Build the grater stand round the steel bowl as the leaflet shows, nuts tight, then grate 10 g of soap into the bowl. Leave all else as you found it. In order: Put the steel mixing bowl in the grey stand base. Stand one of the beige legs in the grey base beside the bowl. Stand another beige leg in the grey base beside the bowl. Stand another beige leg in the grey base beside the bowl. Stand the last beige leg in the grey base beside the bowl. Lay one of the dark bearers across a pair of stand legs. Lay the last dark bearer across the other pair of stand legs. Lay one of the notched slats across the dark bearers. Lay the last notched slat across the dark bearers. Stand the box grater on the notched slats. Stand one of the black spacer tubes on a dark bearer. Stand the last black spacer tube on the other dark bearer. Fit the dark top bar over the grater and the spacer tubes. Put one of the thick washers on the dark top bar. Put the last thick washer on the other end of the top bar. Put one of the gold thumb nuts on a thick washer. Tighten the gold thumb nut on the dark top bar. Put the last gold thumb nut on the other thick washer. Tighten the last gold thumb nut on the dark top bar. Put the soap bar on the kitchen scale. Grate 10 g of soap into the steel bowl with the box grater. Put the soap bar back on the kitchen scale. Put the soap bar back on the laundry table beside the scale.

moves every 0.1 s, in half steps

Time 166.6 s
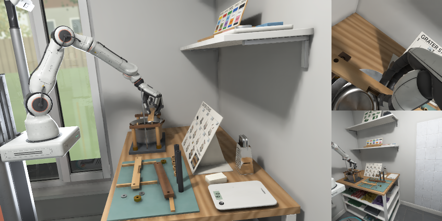C512 R473588635491600500600509501016t521548676i533585678m508585677r485561579l469559572e372469578

R502510499
R498510497501500502500
R498506497
R496502497
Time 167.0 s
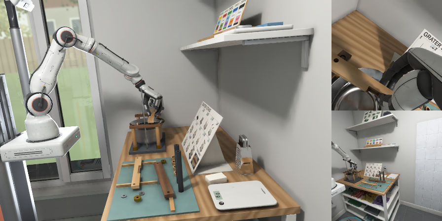C512 R473591635489599500599511501016t521548676i533585678m508585677r485561579l469559572e374470579

R493498499
hold
hold
R501498497t503529489i498483493m500486494
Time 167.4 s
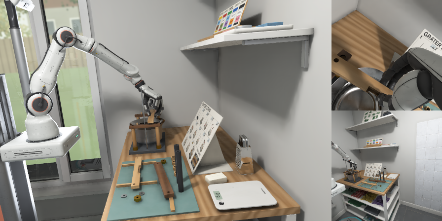C512 R473591635489599500599511501016t521548676i533585678m508585677r485561579l469559572e374470579

R503498498
R505498497
R504498495
R500498496
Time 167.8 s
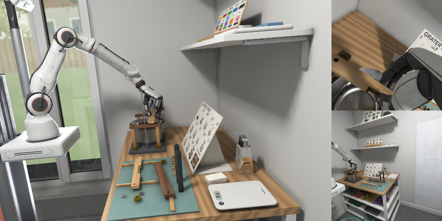C512 R474591635489599500599511501016t521547676i534584677m509585677r485561579l469559572e374470579

R498498497
R496504497
R496508497
R496510497
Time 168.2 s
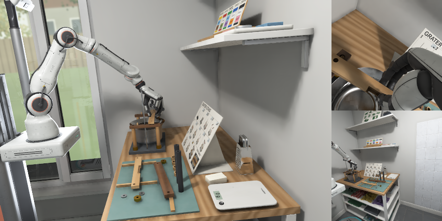C512 R474592635489599500599511501016t521547676i534585677m509585677r485561579l469559572e375470579

R497510499
hold
R497500499
R496500497
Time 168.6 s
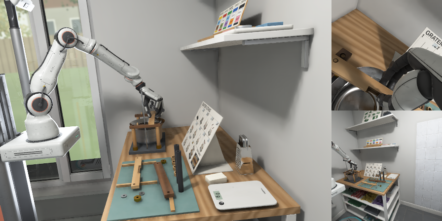C512 R473594635489599500599511501016t521547676i534584677m509585677r485561579l469559572e375471580

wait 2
Rt502523492i498488495m499490496
Rt501508498i499496499m500497499
Rt500499500i500501500m500501500
Rt500499500i500501500m500501500
Rt500499500i500502500m500502500
Rt500498500i500502500m500502500
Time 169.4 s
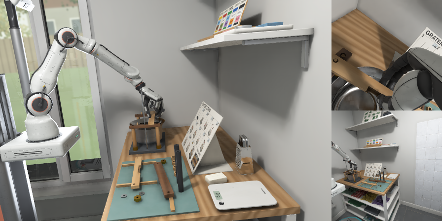C512 R473594635489599500599511501021t521545676i534587677m509587677r485561579l469559572e375471580

Rt500494500i500506500m500506500r500499502l500499502
Rt500490500i500509500m500509500l500500504
Rr500498508l501499505
Rt501496501i500504501m500504501r500498506l502497508
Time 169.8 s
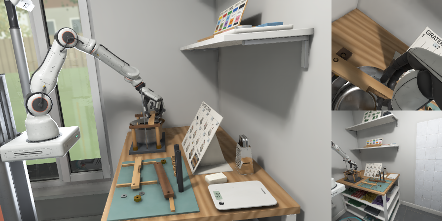C512 R473594635489599500599511501039t521536676i534596677m509596677r486559583l468559576e375471580

Rt501500501
Rr500500503l501498504
R499496498t500501500r500500503l500500503
Rr500500503
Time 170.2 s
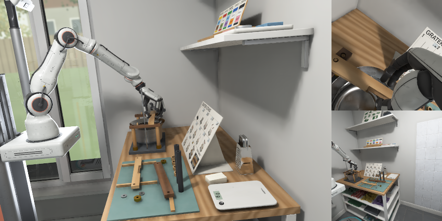C512 R473594635489599500599511501040t521536677i534597678m509597678r486558589l469556583e375471580

R499494498r500500503l501500502
R496488497r500500503
R496478497
R496466497
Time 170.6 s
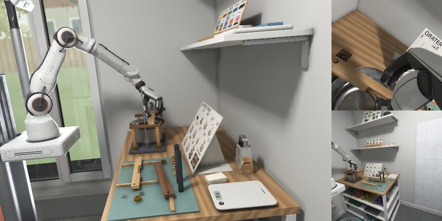C512 R473592635489599500599511501040t521536677i534597678m509597678r486558593l470556585e374470579

R499456498
R499460498
R496474497
R499488498
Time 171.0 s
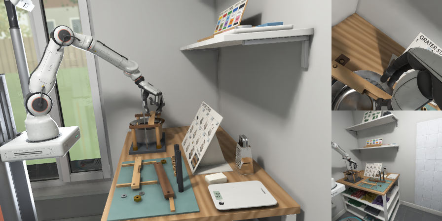C512 R473584635489599500599511501040t521536677i534597678m509597678r486558593l470556585e371468577

R499494498
hold
hold
R501498490501506502500t500498500i500502500m500502500
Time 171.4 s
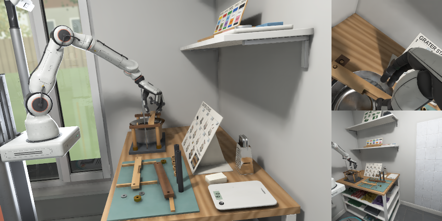C512 R473584635489599500599511501040t521536677i534597678m509597678r486558593l470556585e371468577

R507498480499512503500
R514496467498520505500
R517496456497530506500
R521496447495536507500
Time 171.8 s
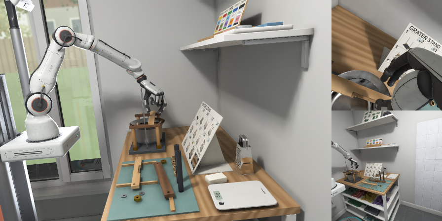C512 R476583629486599501598514486044t521534677i534599678m509599678r486558593l470556585e374469577

R520498445495536507500
R519498444497538506500
R516498443497538506500
R514498444495538507500
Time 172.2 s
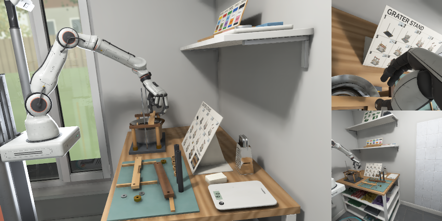C512 R480583615481598504587519455044t521534677i534599678m509599678r486558593l470556585e378471577

R512498443494538506500
R509498442496538505500
R505498442496536505500
R503498443495536503500
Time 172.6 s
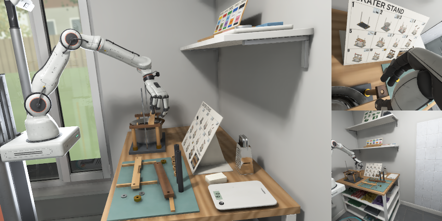C512 R482583604479597508571521432044t521534677i534599678m509599678r486558593l470556585e382473576

R500502443495538503500
R497504445493538504500
R495504446493538504500
R490506446495538503500
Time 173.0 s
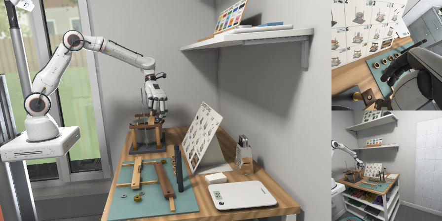C512 R482584592479597510548519414044t521534677i534599678m509599678r486558593l470556585e386475574

R488510445495538503500
R486514446493538504500
R485516449493536504500
R482516448492536502500
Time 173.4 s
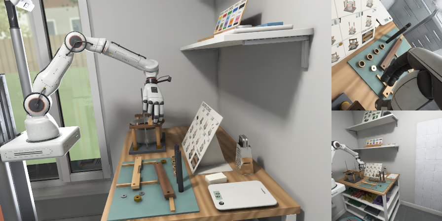C512 R479587582481597512524517404044t521534677i534599678m509599678r486558593l470556585e389477573

R481518449492538502500
R481520449492538502500
R482522451493536504500
R479522450493538504500
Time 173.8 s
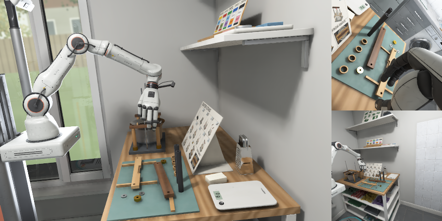C512 R475592570483598512492511401044t521534677i534599678m509599678r486558593l470556585e393479570

R479522450492538502500
R479522450492536502500
R478524453492536502500
R479522454492536502500
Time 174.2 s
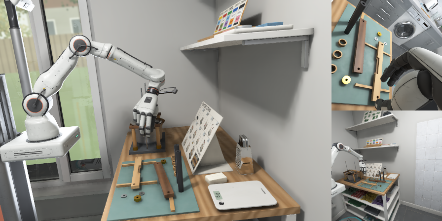C512 R471597560486598511464505407044t521534677i534599678m509599678r486558593l470556585e397482567

R478522453490536503500
R478524453490536503500
R479524454491536500500
R479522454491536500500
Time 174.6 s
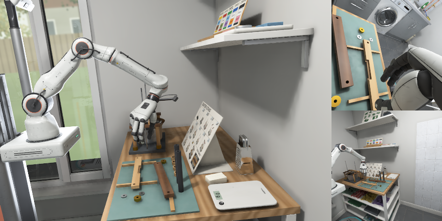C512 R466603550488599508440499420044t521534677i534599678m509599678r486558593l470556585e401486563

R479522454492538502500
R479524454492538502500
R478522457492536502500
R478522457492536502500
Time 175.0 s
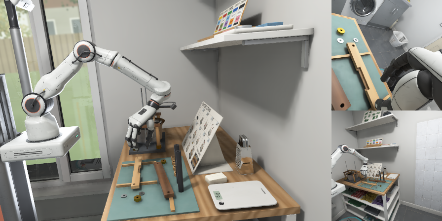C512 R462608540488599505419494441044t521534677i534599678m509599678r486558593l470556585e405490558

R481522458490536503500
R480522461490536503500
R480522461491538500500
R481522462491538500500
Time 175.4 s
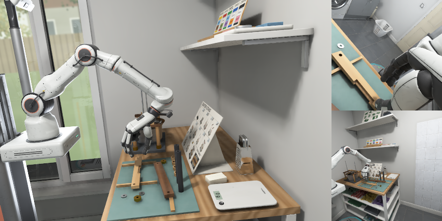C512 R458613531488599502406489467044t521534677i534599678m509599678r486558593l470556585e409494551

R482522464492536502500
R485522469492534502500
R488520475492532502500
R492522486496520500500
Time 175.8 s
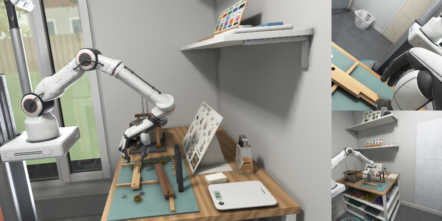C512 R455618525486599499401486492044t521534677i534599678m509599678r486558593l470556585e412499545

R494522494498508501500
R496514497
hold
hold
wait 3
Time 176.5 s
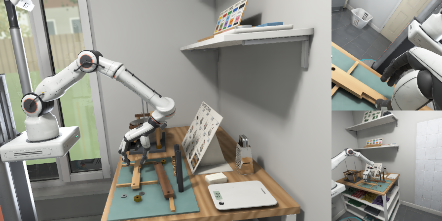C512 R455621525486599499401486493044t521534677i534599678m509599678r486558593l470556585e413501544

R498500501
hold
hold
R498498501
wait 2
R498508501t500503499i500498499m500498499l500500499
R497520499t500507499i500496499m500497499r500500498l500500498
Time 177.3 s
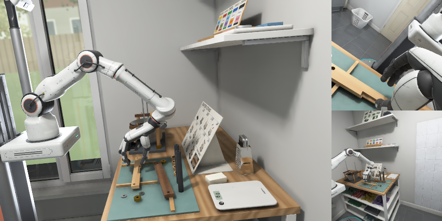C512 R455622525486599499401486493042t521535676i534598678m509599678r486558593l470556585e414502544

R497532499t500502500i500499500m500499500r500499501l500500499
R497538499t500505500i500498500m500498500r500500499l501500499
R500534500t500497501i500501501m500500501r500500501l501500501
R498524501i500501500r500500501
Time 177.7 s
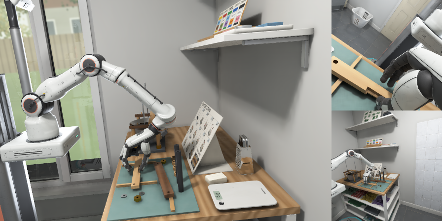C512 R455630525485599499401485493036t521539676i534596678m509596678r486557593l470556584e416506544

R498510501m500501500l500500501
R497502499
hold
Rt500504500i500498500m500497500
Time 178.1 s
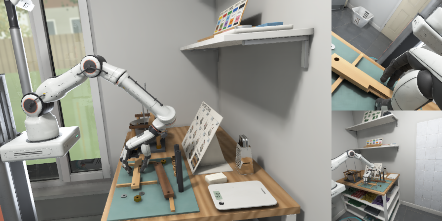C512 R455631525486599499401486493040t521536677i534597678m509597678r486557594l470555585e417507544

Rt500506500i500496500m500495500
Rt500506500i500496500m500495500
Rt500501500i500496500m500495500
Ri500496500m500495500
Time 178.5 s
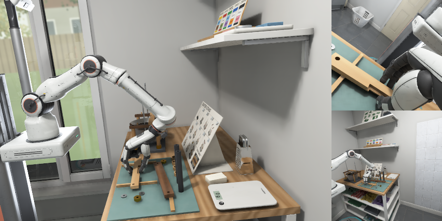C512 R455631525486599499401486493029t521541677i534592678m509591678r486557594l470555585e416507544

Ri500496500m500495500
Ri500496500m501500500
Ri500496501m500501500
Ri500495500
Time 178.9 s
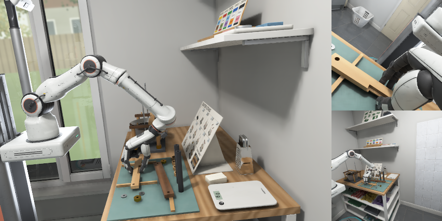C512 R455631525486599499401486493028t521540677i534588679m509589678r486557594l470555585e416507544

Rt501509498i499498499m500496499
Rt502523494i498492497m500489496r500501496l501501497
Rt503534488i497486494m499485493r500500496l501501496
Rt504535487i497483494m499484493r500500496
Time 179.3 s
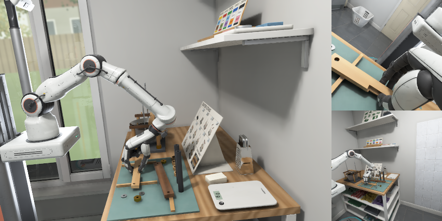C512 R455630525486599499401486493016t521549675i533586677m509586677r486557590l470556581e416507544

Rt503530489i498482494m499483493r500500496l501501496
Rr500500496
Rm499483493r500501496l500501497
Rr500501496l500501497
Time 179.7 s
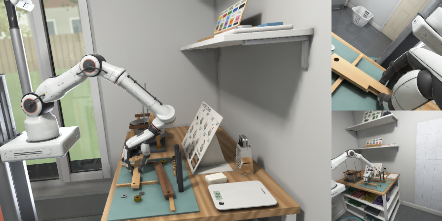C512 R455630525486599499401486493016t522548675i534586678m509586677r486558585l470558577e416506544

R497504499
R497490499r499501496l500501497
R497474502500500500500
R495450507r500501497l500501497
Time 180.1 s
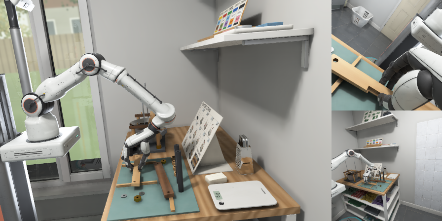C512 R455627525486599499401486493016t521548675i534585678m509585677r486559581l469559574e415505544

R494430517501502497500r500502498
R487420537502502495500
R480414555502500495500
R477414566502500495500
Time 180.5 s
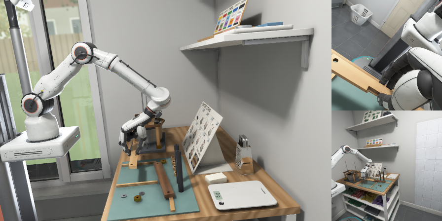C512 R452609534491600500401491494016t521548675i534585678m509585677r486560579l469560572e407492548

R476418568503500494500
R475422574503500494500
R475424578502502495500
R474432581503502496500
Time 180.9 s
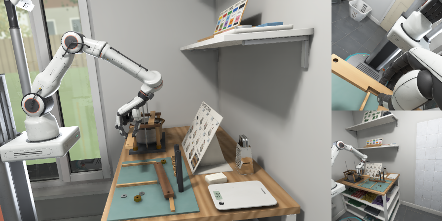C512 R448595549497600501400497494016t521548675i534585678m509585677r486560579l469560572e394479554

R473436586503500496500
R473444591502500495500
R475450594
R477454598501500497500
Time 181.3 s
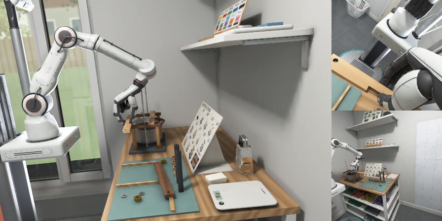C512 R443581571501600501400501494016t521548675i534585678m509585677r486560579l469560572e384472561

R479460599501500497500
R480466603501500497500
R485474605
R494484604
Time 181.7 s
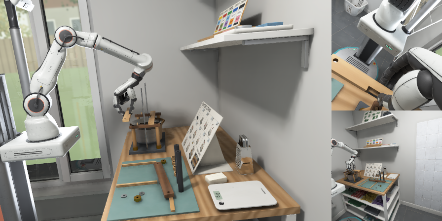C512 R440575594503600500400503494016t521548675i534585678m509585677r486560579l469560572e380470568

R504496605500500500500
R514508607501502502500
R524516604
R532522599503502501500
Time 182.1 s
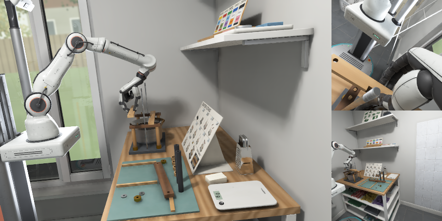C512 R444577617502600498400501495016t521548675i534585678m509585677r486560579l469560572e387478579

R537526594503504501500
R535530583503506501500
R531532568
R518532540503502498500
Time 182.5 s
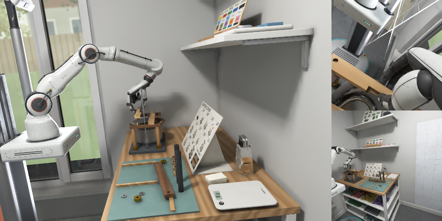C512 R451584634500600498400500498016t521548675i534585678m509585677r486560579l469560572e398492589

R506528510
R501516497
hold
R501498497
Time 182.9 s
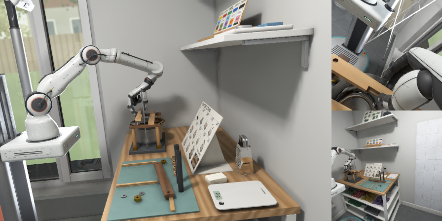C512 R451587635501600499400500498016t521548675i534585678m509585677r486560579l469560572e399494590

Rt504529489i497484493r499501500
hold
hold
R498498497
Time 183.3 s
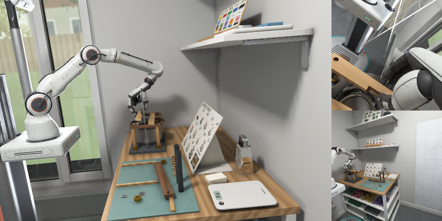C512 R452587635501600499400501498016t522547675i534584677m509585677r485561580l469560572e399494590

R497498495
hold
R498496497
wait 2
R496502497501500497500
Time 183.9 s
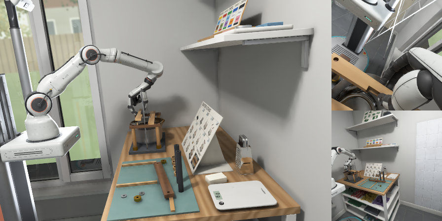C512 R452587634501600499400501498016t522547675i534584677m509585677r485561580l469560572e399493590

R496506497503502496500
R496508497503502494500
R496508497503500494500
R496508497
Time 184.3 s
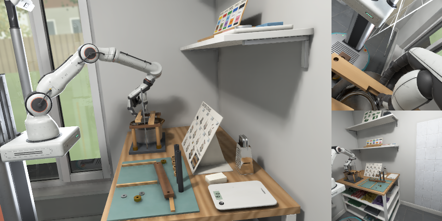C512 R451589634505600501400505499016t522547675i534584677m509585677r485561580l469560572e397491589

R496506497502500499500
R501504497
R503500496
R503498496
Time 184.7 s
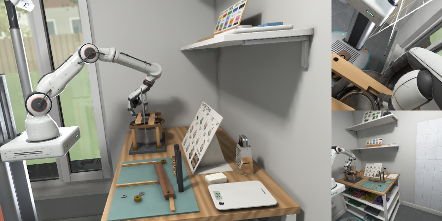C512 R452590634505600501400505499016t522547675i534585677m509585677r485561580l469560572e397491589

R500498496
R496498497
R494498497
R492498498
